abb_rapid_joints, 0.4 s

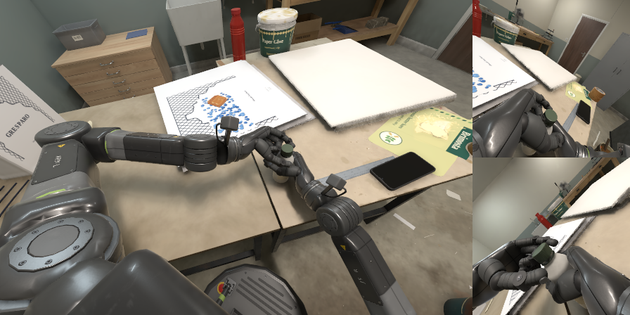R joints 31 12 -47 109 -141 29 -108, 441 159 828, -14 98 -12, 99 14 0, 0, tips 17 42 120, 21 51 122, 5 37 117, -11 45 118, -28 84 110. L joints 71 71 -75 141 19 -37 133, 443 102 886, 19 -87 -46, -98 -22 0, 30, tips 15 -16 124, 15 -78 125, 6 -43 74, -10 -40 66, -22 -40 59. Torso joints 166. Camera 155 45 1237, 48 38 -79, 51 -85 -10
T_ROB_R: MoveAbsJ [31.1,11.6,-46.9,108.8,-140.7,29.0,-107.6], vmax, fine, tool0;
T_ROB_R: g_MoveTo 0.0;
T_ROB_R: Set_thumb [16.5,42.4,119.6];
T_ROB_R: Set_index [21.4,51.5,122.2];
T_ROB_R: Set_middle [5.3,36.9,116.6];
T_ROB_R: Set_ring [-11.2,44.9,117.7];
T_ROB_R: Set_little [-27.5,84.2,109.9];
T_ROB_L: MoveAbsJ [70.9,71.4,-75.3,140.9,19.2,-36.7,133.4], vmax, fine, tool0;
T_ROB_L: g_MoveTo 29.7;
T_ROB_L: Set_thumb [15.1,-15.8,124.2];
T_ROB_L: Set_index [14.8,-77.8,125.0];
T_ROB_L: Set_middle [6.2,-43.3,74.3];
T_ROB_L: Set_ring [-9.8,-40.1,65.6];
T_ROB_L: Set_little [-22.0,-40.0,58.8];
Set_torso [165.9];

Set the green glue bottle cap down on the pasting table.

T_ROB_R: MoveAbsJ [31.1,11.7,-47.0,108.7,-140.4,28.7,-107.7], vmax, fine, tool0;
T_ROB_R: Set_thumb [18.2,69.4,106.6];
T_ROB_R: Set_index [20.1,36.9,114.8];
T_ROB_R: Set_middle [6.3,29.9,110.6];
T_ROB_R: Set_ring [-11.0,41.5,116.1];
T_ROB_R: Set_little [-27.4,84.2,109.8];
T_ROB_L: MoveAbsJ [79.9,72.9,-75.2,141.6,34.0,-37.7,122.8], vmax, fine, tool0;
T_ROB_L: g_MoveTo 29.6;
T_ROB_L: Set_thumb [15.0,-16.5,124.2];
T_ROB_L: Set_index [14.7,-78.2,124.8];
T_ROB_L: Set_middle [6.2,-43.4,73.7];
T_ROB_L: Set_ring [-9.9,-40.2,65.1];
T_ROB_L: Set_little [-21.0,-39.0,59.6];
